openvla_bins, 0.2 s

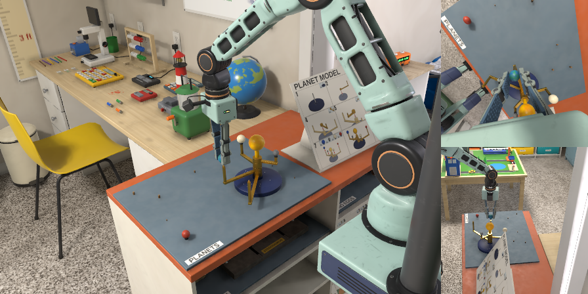R 5 22 1169, 7 87 49, -46 -41 79, 25. Camera 747, -7 -87 -49

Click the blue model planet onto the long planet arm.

128 132 130 129 129 126 28
